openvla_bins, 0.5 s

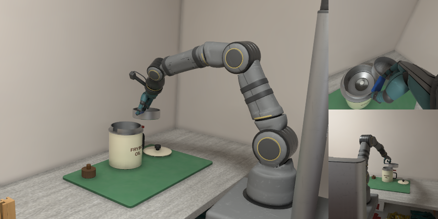R -89 8 1382, -46 86 22, 26 -11 96, 27, tips 13 12 104, 12 65 105, 5 38 53. Base. Camera 560, 4 -97 -23

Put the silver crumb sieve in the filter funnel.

64 134 116 125 183 141 36 128 128 128 128 128 128 128 128 128 128 128 128
